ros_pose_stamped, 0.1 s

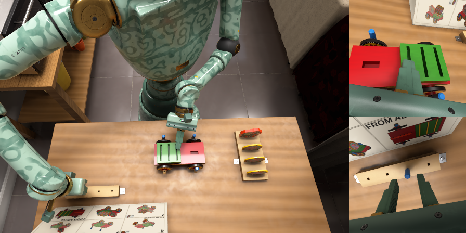R 310 -555 90, 0 0 -100, -55 -84 0, 34. L 373 -169 90, 57 -56 -60, -70 -72 0, 0. Base. Camera 558 -326 885, -34 25 -91, 56 83 1
right_pose: {position: {x: 0.3102, y: -0.5548, z: 0.0900}, orientation: {x: -0.958, y: 0.286, z: 0.001, w: 0.002}}
right_gripper: {position: 0.0339}
left_pose: {position: {x: 0.3727, y: -0.1691, z: 0.0901}, orientation: {x: 0.829, y: -0.337, z: 0.413, w: 0.168}}
left_gripper: {position: 0.0000}
base: {forward: 0.0000, left: 0.0000, turn_left: 0.000}

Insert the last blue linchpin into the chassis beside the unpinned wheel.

right_pose: {position: {x: 0.3114, y: -0.5548, z: 0.0855}, orientation: {x: -0.958, y: 0.286, z: 0.002, w: 0.001}}
left_pose: {position: {x: 0.3730, y: -0.1673, z: 0.0799}, orientation: {x: 0.834, y: -0.339, z: 0.403, w: 0.163}}
base: {forward: 0.0001, left: 0.0000, turn_left: 0.000}
